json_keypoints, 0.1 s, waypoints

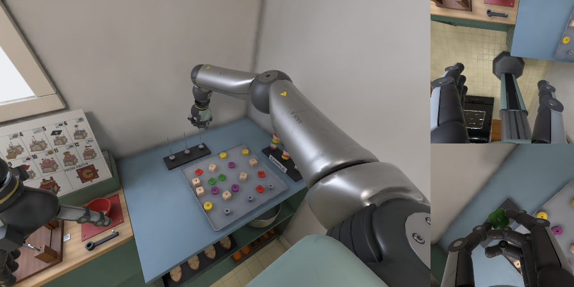R 785 -367 198, 35 -9 -93, -66 -74 -17, 0, tips 0 -29 146, 23 14 147, 0 -15 123, -23 -20 110. L 389 133 365, 0 0 -100, 0 -100 0, 126, tips 0 76 145, 23 -74 147, 0 -74 147, -23 -74 147. Base. Head -32 42. Camera 128 -45 728, 63 -39 -67, -53 -85 0
{"right": {"points": [743.0, -355.6, 309.6, 791.4, -359.6, 199.4, 778.3, -374.3, 196.0], "thumb": [0.0, -28.5, 146.3], "index": [23.0, 13.9, 146.6], "middle": [0.0, -15.0, 123.1], "ring": [-23.0, -20.4, 110.0]}, "left": {"points": [389.5, 132.9, 484.7, 389.4, 59.9, 364.7, 389.2, 206.0, 364.8], "thumb": [0.0, 75.7, 144.9], "index": [23.0, -74.0, 146.6], "middle": [0.0, -74.0, 146.6], "ring": [-23.0, -74.0, 146.6]}, "base": [0.0, 0.0, 0.000], "head": [-0.554, 0.728]}

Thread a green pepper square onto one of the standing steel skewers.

{"right": {"points": [741.7, -356.1, 287.6, 790.9, -360.4, 177.7, 777.7, -375.0, 174.2], "thumb": [0.0, -26.4, 146.0], "index": [22.0, 11.2, 145.6], "middle": [0.0, -15.2, 122.9], "ring": [-23.0, -20.3, 110.3]}, "left": {"points": [389.2, 132.2, 484.9, 389.2, 59.1, 364.9, 389.0, 205.2, 364.9]}, "base": [-0.2, 0.1, 0.000], "head": [-0.544, 0.733]}
